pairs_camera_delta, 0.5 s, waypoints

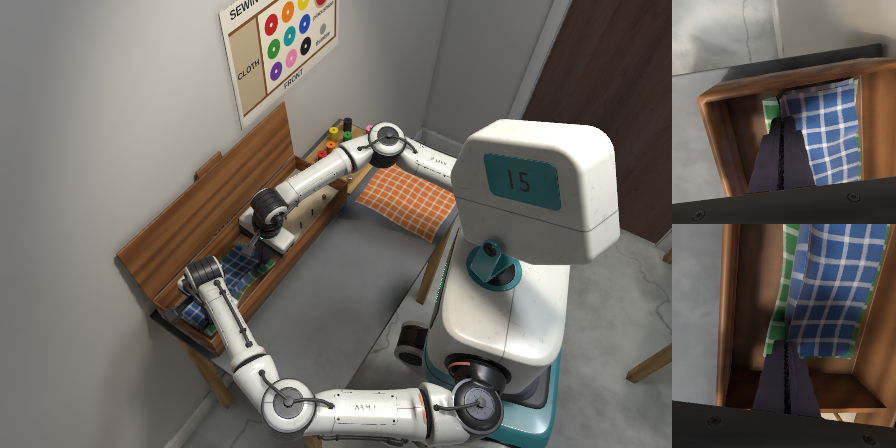R -185 87 1242, -17 48 86, -82 -56 15, 2. L -295 221 1147, -17 48 86, -82 -56 15, 2. Base. Camera 1107, 1 -58 -81

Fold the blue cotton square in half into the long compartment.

R: position x=+3 y=+4 z=+2 rotation rx=-0.6 ry=+0.4 rz=-0.3 grip=+2 | L: position x=+3 y=+4 z=+3 rotation rx=-0.5 ry=+0.4 rz=-0.3 grip=+2
